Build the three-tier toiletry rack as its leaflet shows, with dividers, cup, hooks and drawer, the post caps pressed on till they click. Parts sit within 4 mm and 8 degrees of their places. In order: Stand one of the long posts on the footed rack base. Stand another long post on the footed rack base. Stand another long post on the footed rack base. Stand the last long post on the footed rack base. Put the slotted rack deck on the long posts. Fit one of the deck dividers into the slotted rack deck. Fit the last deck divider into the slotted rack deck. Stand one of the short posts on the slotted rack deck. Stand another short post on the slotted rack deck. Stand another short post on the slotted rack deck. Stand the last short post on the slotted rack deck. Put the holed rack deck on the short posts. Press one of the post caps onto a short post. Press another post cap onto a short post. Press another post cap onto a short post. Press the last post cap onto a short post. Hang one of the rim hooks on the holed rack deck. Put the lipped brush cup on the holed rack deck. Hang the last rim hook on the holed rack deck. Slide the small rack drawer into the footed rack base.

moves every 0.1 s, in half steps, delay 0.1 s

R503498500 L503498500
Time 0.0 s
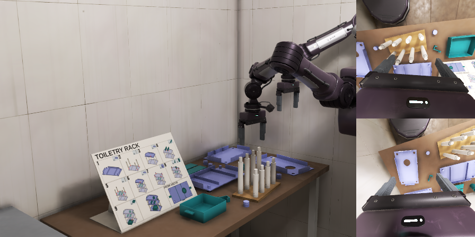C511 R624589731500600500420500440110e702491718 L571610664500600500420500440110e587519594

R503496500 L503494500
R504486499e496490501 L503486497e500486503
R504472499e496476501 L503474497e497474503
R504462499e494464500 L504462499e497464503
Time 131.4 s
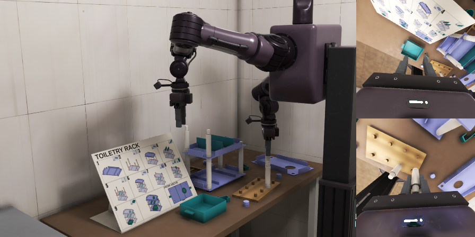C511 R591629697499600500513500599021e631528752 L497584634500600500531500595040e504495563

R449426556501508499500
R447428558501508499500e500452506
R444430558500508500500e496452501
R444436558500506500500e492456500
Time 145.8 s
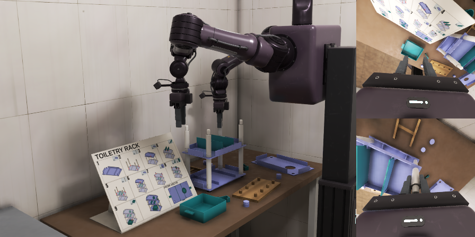C511 R545612743500600501523499597020e610505746 L497584634500600500531500595040e504496563

R503508500
R503508500
R503506500
hold
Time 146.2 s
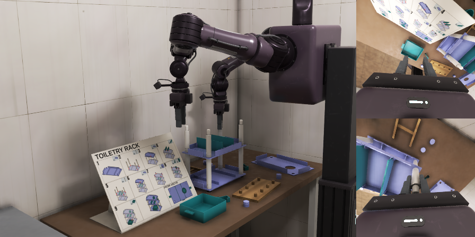C511 R545614743500600501523499597020e609505746 L497584634500600500531500595040e504496563

hold
R503500500500500500519
hold
hold
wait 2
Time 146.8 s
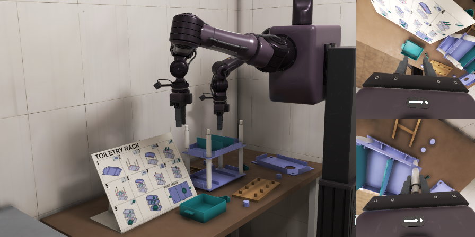C511 R545614743500600500523500597026e609506746 L497584634500600500531500595040e504496563

hold
R503494497
R503476497
R501454499
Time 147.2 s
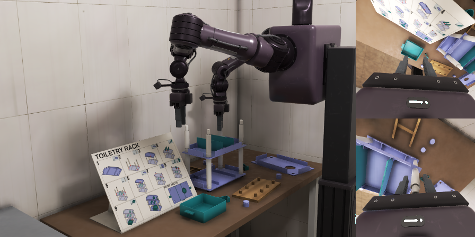C511 R545613743500600501523499597039e610505746 L497584634500600500531500595040e504496563

R503430500
R506420498
R516434500500504500500
R532460503500506500494
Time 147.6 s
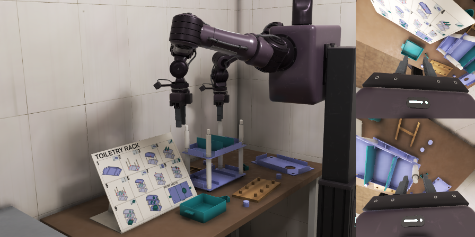C511 R545598743500600501523499597039e615497746 L497584634500600500531500595040e504496563

R552498504499508499500
R568530507499512499500e544510517
R577556509500518500500e548524518
R580570509500522500500e560544522
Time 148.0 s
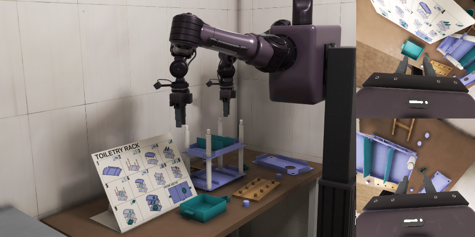C511 R555599744500600500529499596039e623498749 L497584634500600500531500595040e504496563

R580576509500526500500e557558519
R579578507500530500500e554554513
R575578506500532500500e556558509
R572580506500534500500
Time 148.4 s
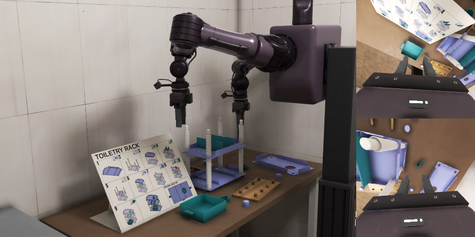C511 R574618746500600500550500586033e639512753 L497584634500600500531500595040e504496563

R573580507501534501500e551554497
R573580507501532501500
R575580509500528500500
R572580506500524500500
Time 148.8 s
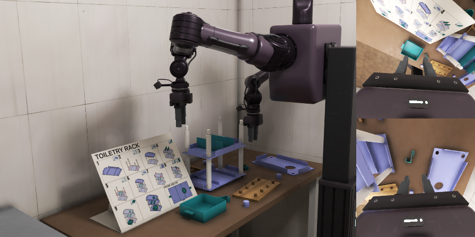C511 R591636748500600500571500571033e650522752 L497584634500600500531500595040e504495563

R569576505501520501500e535538491
R565570507501514501500
R551554506500510500500
R532534503
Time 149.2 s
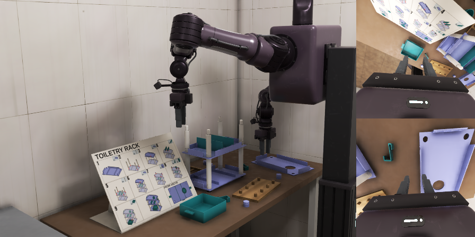C511 R605653750501600500580499560033e656528751 L497584634500600500531500595040e504496563

R517516498500502500500
R506504498
hold
hold
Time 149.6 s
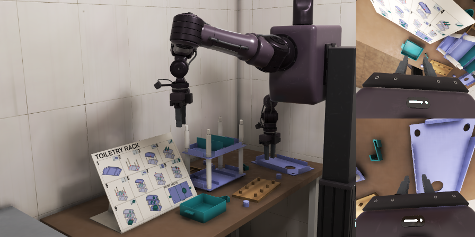C511 R608656750501600500581500559033e656529750 L497584634500600500531500595040e504496563

hold
hold
hold
R500498497
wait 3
R500512497
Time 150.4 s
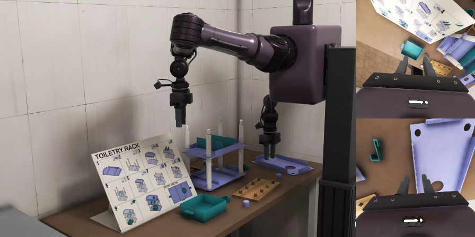C511 R608656750501600500581500559033e656529750 L497584634500600500531500595040e504496563

R500528497500500503500
R500534497
R501534499
R500530500
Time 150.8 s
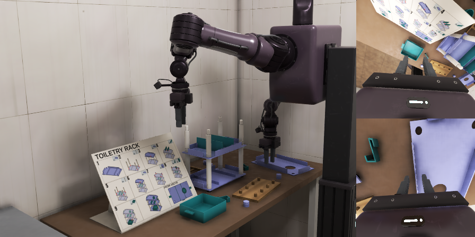C511 R608663750499600500581501559033e653533750 L497584634500600500531500595040e504496563

R501524499
R500514497
hold
hold
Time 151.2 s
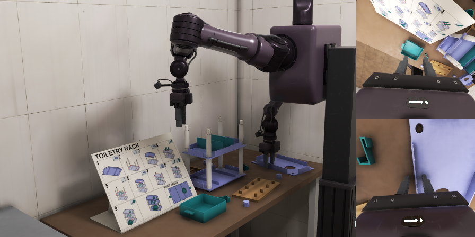C511 R608667750499600500581501559033e651535750 L497584634500600500531500595040e504496563

R501498499500500500466
hold
hold
hold
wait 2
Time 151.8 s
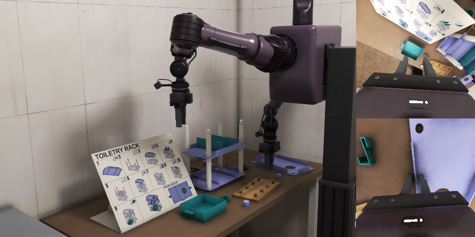C511 R608667750499600500581501559006e651535750 L497584634500600500531500595040e504496563

hold
hold
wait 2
R501476499500498500500
R501450499500496500500
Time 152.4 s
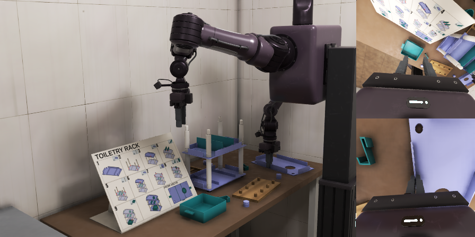C511 R608665750499600500580501560002e652534750 L497584634500600500531500595040e504496563

R501424499500492500500
R503406497501486499500
R501398499501480499500e540452497
R499398496499478499500
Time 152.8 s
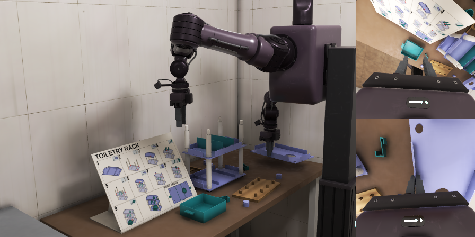C511 R608646750499600500574500568002e662524750 L497584634500600500531500595040e504496563

R495398494499476499500
R492398491501472499500
R484398485501468499500
R477400480500466500500
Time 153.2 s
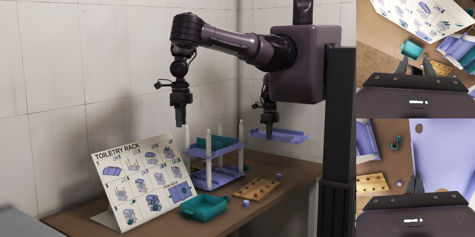C511 R606623748499600500557500582002e671518747 L497584634500600500531500595040e504496563

R467404475499462499500
R461410471500458497500
R453416462501454499500
R445424456500452500500e445470519
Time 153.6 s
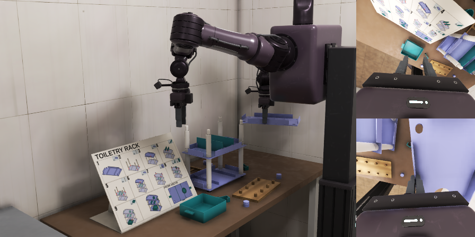C511 R597604742499600500528500596002e668515748 L497584634500600500531500595040e504496563

R438432451500450500500e428454521
R432440448500450500500e413438516
R428450443501450499500e402430510
R426458440503452500500e397430498
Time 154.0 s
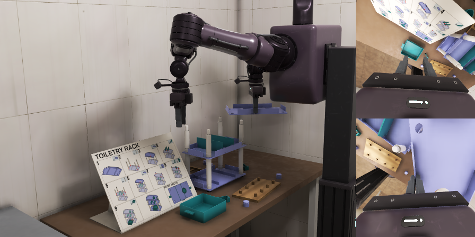C511 R584592732500600499495501600002e655506751 L497584634500600500531500595040e504496563

R423466440501454501500e396436488
R423472440500456500500e396452483
R421478439500460500500e398470478
R421482439501464501500e400480471
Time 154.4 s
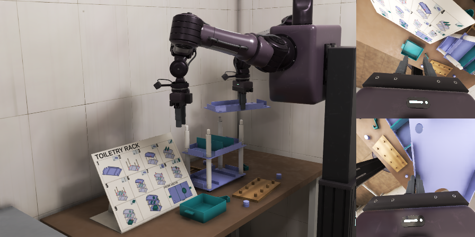C511 R564585717501600499457501590002e627491748 L497584634500600500531500595040e504496563

R421486439501468501500e403484466
R420488437500470503500e406490460
R420496437500474503500e409494455
R423504440501478501500e412500449
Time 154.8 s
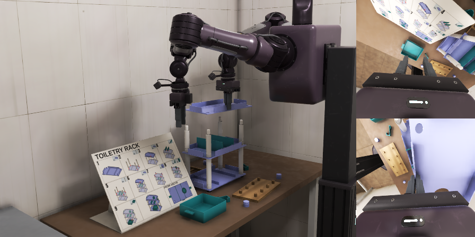C511 R546583703500600499437501578002e606488739 L497584634500600500531500595040e504496563

R432518448501482501500e422510451
R446530457500486503500
R467534475500490503500
R489532491501492501500
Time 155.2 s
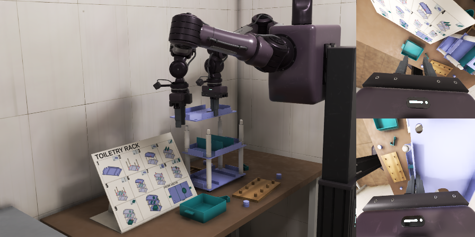C511 R533588694501600499429501570002e594490732 L496584634500600500531500595040e504496563

R500518500
hold
hold
hold
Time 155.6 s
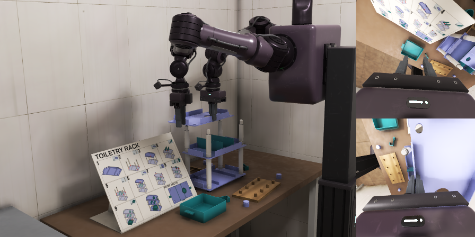C511 R533592694500600499427501568002e591493730 L497584634500600500531500595040e504495563

R503498500
R503498500501500501500
hold
hold
hold
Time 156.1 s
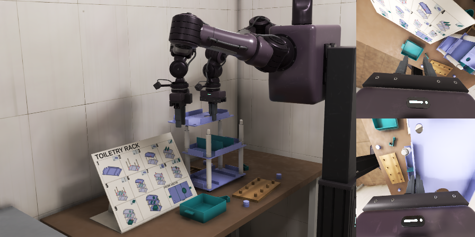C511 R533592693500600500427500568002e591493730 L497584634500600500531500595040e504496563

hold
R504498502
hold
hold
R504496502
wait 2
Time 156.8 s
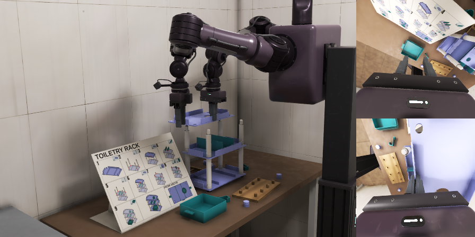C511 R533592694500600500427500568002e591493730 L497584634500600500531500595040e504496563

R523498501
R544500501501500501500
R558502502
R564504502
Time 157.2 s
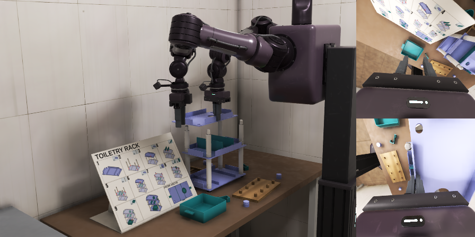C511 R540592694500600500427500568002e596493734 L497584634500600500531500595040e504496563

R549510502
R528514499
R514510498
hold
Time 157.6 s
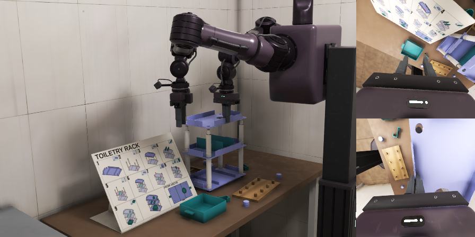C511 R548595694500600500427500568002e599494737 L497584634500600500531500595040e504496563

hold
hold
hold
hold
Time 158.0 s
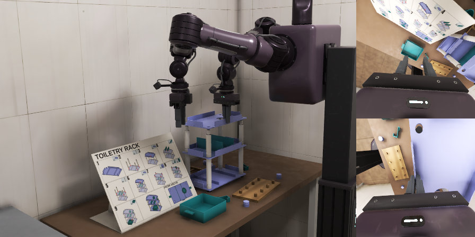C511 R548595694500600500427500568002e599494737 L497584634500600500531500595040e504496563

R501498501503500500500
R501500501
R501504501
R503508500
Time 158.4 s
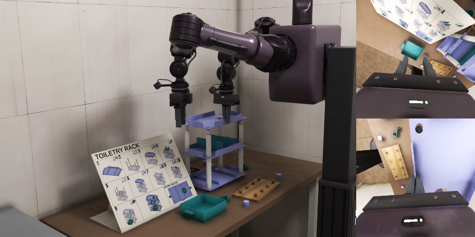C511 R547596694500600501427500568002e598494737 L497584634500600500531500595040e504496563

R503510500
R504510502501500501500
R504508502
R503508500
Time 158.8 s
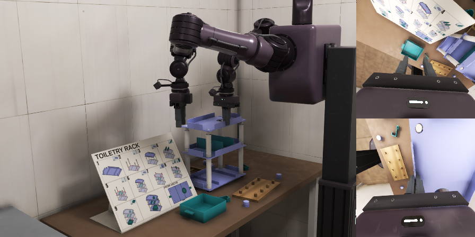C511 R547598694500600501427500568002e598496737 L497584634500600500531500595040e504496563

R503508500
R503508500
R503508500
R503508500
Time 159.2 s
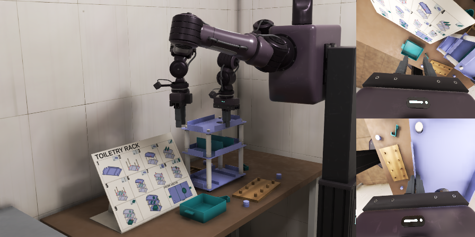C511 R547601694500600501427500568002e597497737 L497584634500600500531500595040e504496563

R504508499
R504506499
R504502502
hold
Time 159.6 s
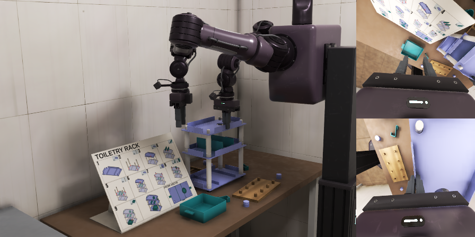C511 R547602694499600500427499568002e597498737 L497584634500600500531500595040e504496563

hold
hold
R503498500501500501500
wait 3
R503500500500500500516
hold
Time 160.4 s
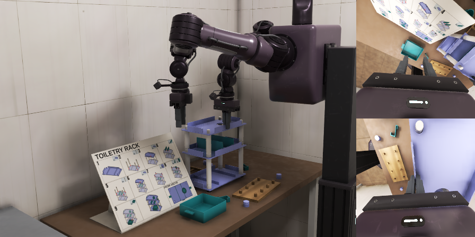C511 R547602694499600500427499568002e597498737 L497584634500600500531500595040e504496563

hold
hold
R503498500
hold
R503492500 L508504500
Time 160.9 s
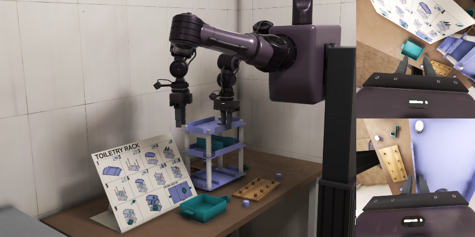C511 R547602694500600500427499568018e597498737 L497584634500600500531500595040e504496563

R504476502 L523520501
R508462506501502499500 L538538501500500500510
R517458517500504500500 L554556500
R529462536500510500500 L564568500500502500500
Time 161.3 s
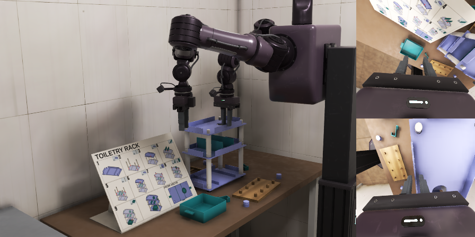C511 R548596695500600501428499569018e601494738 L502590634500600500531500595040e503498565

R543468558500516500500 L568572501
R552474571500522500500 L568572504501502501500
R554480573500528500500 L568572504501504501500e484542539
R551482570500532500500 L568574501500504500500
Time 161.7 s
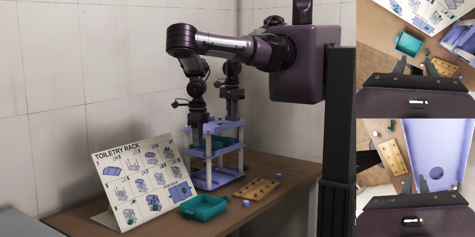C511 R556590706500600501436499577018e613492744 L515605634500600500533500595050e500503570

R547484565500532500500 L567574500
R549486564500532500500e573502516 L565572498500504500500e490560543
R551486570500532500500e574502511 L565572498e493570544
R552486571500530500500 L567574500501504501500e497562551
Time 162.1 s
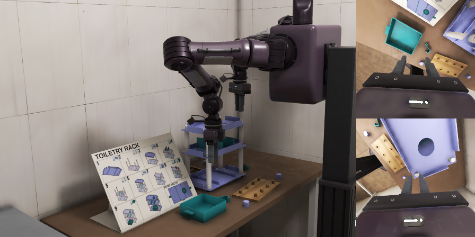C511 R568587723499600501460499592018e635493750 L531624634500600499536500593050e497519582

R552488571500524500500 L568574501
R546490561500516500500 L565572501500502500500
R534494545501510499500 L565572501501502499500
R520496525501506499500 L564572500501502499500e522576531
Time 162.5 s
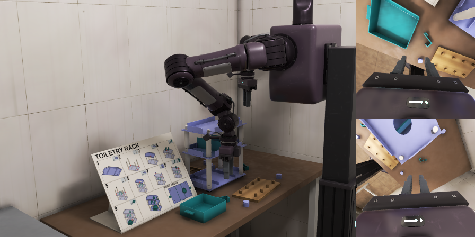C511 R578584738499600500475500597018e650496750 L546641635500600499538501593050e499533595

R508496509 L561570497e527578524
L553560496501502501500
L538542498
L523524499
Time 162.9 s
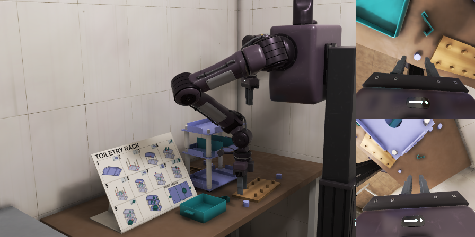C511 R580584741499600500477499597018e651496750 L557654635500600500539500592050e503545599

L510510499
hold
hold
hold
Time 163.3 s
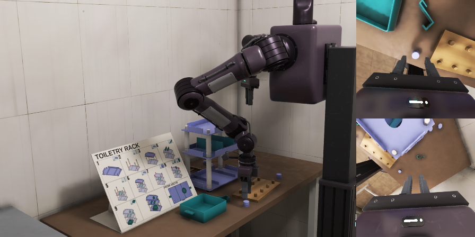C511 R580584741500600501477499597018e651496750 L560658635499600500539500592050e505548601

hold
L500500497
R499498496 L497500497
R498498494
hold
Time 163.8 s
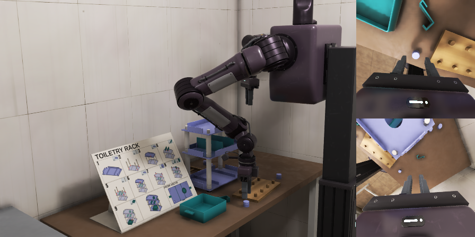C511 R580584740500600501477499597018e650496750 L560658635500600500539500592050e505548601

hold
L501500499
L501504499
L501516499
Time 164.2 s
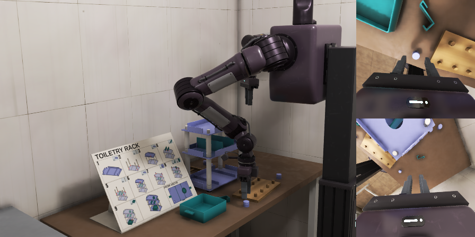C511 R580584740500600501477499597018e650496750 L560658635500600500539500592050e505548601

L501528499
L501532499e511524488
L499532499501500499500e511526479
L500530497e509518489
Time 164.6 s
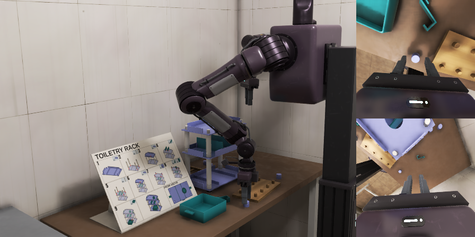C511 R580584740500600501477499597018e650496750 L560665635500600500539500592050e507553599

L500524497e507512499
L501512499
hold
hold
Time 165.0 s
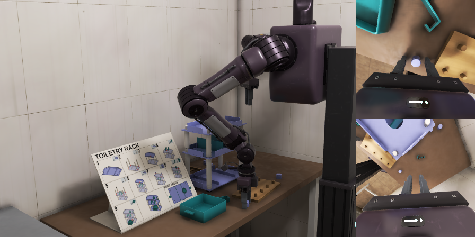C511 R580584740500600501477499597018e650496750 L560668635500600500539500592050e508555599

L500498497500500500460
L500500497500500500460
L500500497500500500460
L500500497500500500460
L500498497500500500472
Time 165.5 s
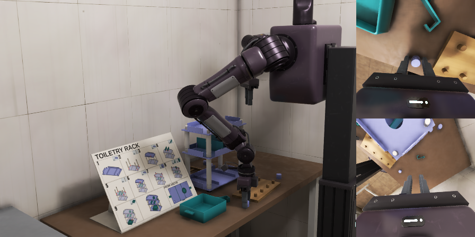C511 R580584740500600501477499597018e650496750 L560668635500600500539500592023e508555599

hold
hold
L500500500
hold
hold
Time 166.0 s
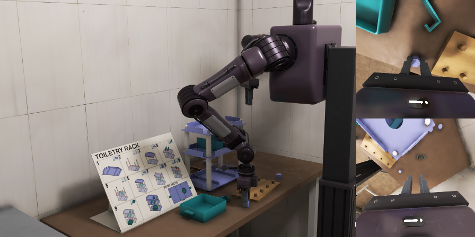C511 R580584740500600501477499597018e650496750 L560668635500600500539500592023e508555599

hold
hold
L500476497
L499450499
L496426504
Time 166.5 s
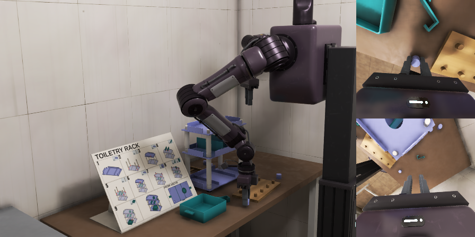C511 R580584740500600501477499597018e650496750 L560663635500600500539499592023e506552597

L492408509500502500500
L486402515
L480402523499502501500e481450514
L476404530499504501500e480442523
